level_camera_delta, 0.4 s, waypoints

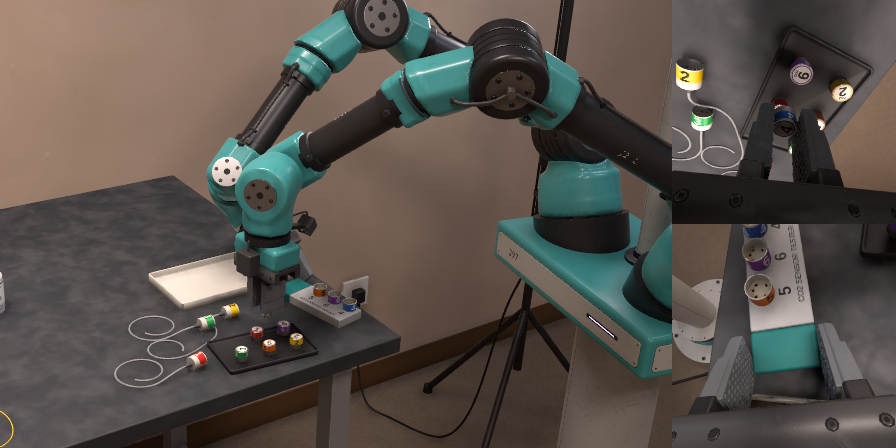R -34 851 1637, 55 65 -52, -69 0 -73, 54. L -66 802 1473, 1 100 -1, 69 -2 -72, 19. Camera 875, 2 41 91, 100 -5 0

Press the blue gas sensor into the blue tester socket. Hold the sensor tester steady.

R500500500500500500490 L561500540500570498481
